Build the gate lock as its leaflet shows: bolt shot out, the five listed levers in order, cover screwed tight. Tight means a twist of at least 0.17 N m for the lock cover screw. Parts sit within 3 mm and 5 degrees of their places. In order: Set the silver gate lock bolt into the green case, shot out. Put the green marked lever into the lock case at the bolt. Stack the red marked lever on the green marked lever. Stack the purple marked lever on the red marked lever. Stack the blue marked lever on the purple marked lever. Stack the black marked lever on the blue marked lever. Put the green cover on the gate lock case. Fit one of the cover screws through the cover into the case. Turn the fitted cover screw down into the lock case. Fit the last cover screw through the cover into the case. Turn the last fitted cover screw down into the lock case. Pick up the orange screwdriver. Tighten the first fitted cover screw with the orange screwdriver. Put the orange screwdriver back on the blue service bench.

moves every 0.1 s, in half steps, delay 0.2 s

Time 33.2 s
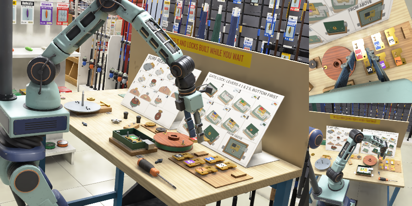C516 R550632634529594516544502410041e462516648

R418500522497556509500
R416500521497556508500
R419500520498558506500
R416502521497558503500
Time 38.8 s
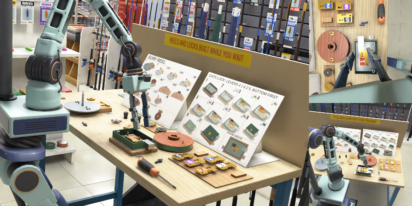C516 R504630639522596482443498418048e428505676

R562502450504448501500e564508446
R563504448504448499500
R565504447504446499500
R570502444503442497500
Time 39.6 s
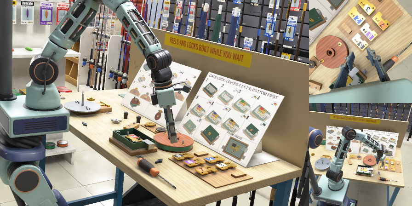C516 R536631615527596510528502404048e456512650

R559514453502450488500
R541526468501466492500
R525534483500482494500
R510530495499492496500
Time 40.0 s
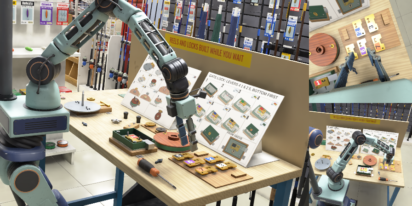C516 R547635606528594520556501417048e467522637

R501522496
R500512500
hold
hold
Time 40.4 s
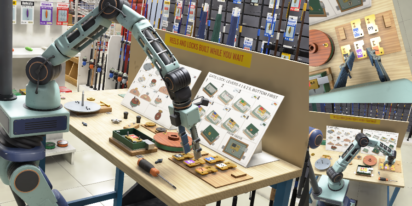C516 R548639605529593521558500419048e470525634

hold
R500508500
R500518500
R500524500
R500524500
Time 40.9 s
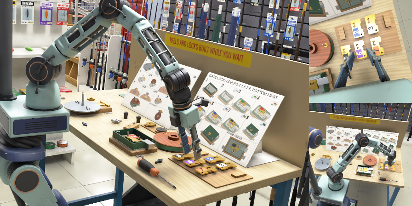C516 R548640605529593521558500419048e470525634

R500522500
R500518500
hold
hold
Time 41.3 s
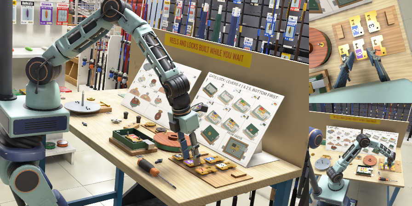C516 R548645605529593521558500419048e472527633

hold
R500500500500500500481
hold
hold
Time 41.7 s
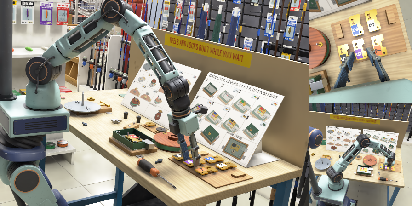C516 R548646605529593521558500419048e472527633

hold
hold
hold
R500494500
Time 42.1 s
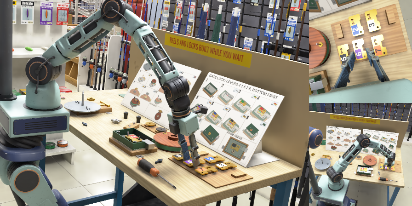C516 R548646605529593521558500419041e472527633

R500484500
R500464500500502500500
R497446503499504502500
R485442512499510504500
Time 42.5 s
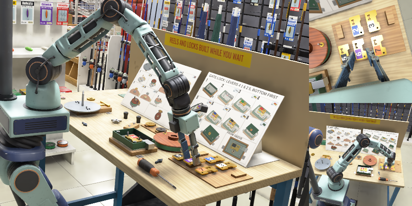C516 R548642605529593521558500418040e470526634

R471454522500522506500
R454470535499536508500e459460556
R441486547499548510500e453460568
R432496555499554510500e448460571
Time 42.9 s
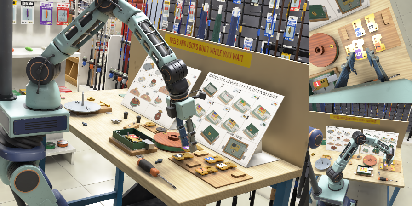C516 R542632610528595515544501410040e463518642

R428500553497556508500
R428502555497558508500
R430502556498558506500
R431500556497556503500
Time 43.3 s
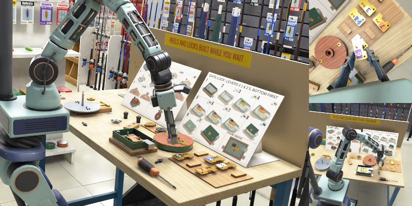C516 R527632621527596502503501400040e450509656

R430500554497556501500
R428500555496558499500e436488562
R430502556496558499500e434492555
R431502556497556497500e435496551
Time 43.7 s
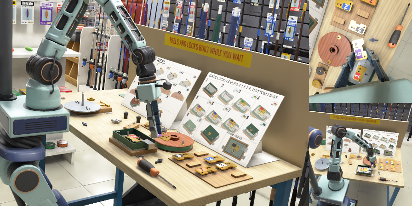C516 R509632635524596487456499410040e436505669

R435502553496554494500e436502556
R438504548494550494500e441510564
R447510541496542494500e453520568
R465512528498528495500
